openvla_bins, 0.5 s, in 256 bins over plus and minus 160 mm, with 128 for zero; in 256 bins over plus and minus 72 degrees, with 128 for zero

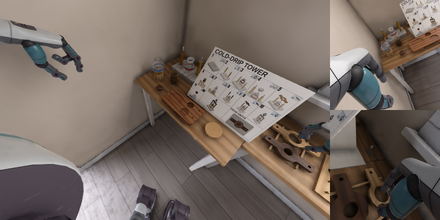R 635 142 491, 0 55 83, 20 -82 54, 31, tips 21 32 153, 30 84 155, 6 84 154. L -354 -145 411, 0 55 84, -66 63 -41, 22, tips 21 -29 154, 22 -87 155, 9 -55 93. Base. Camera 556, 0 -55 -83

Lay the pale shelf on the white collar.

126 143 151 128 127 128 66 128 128 128 128 128 128 128 128 128 128 128 128 128 128 128 46 128 128 128 128 128 128 128 128 128 128 128 128
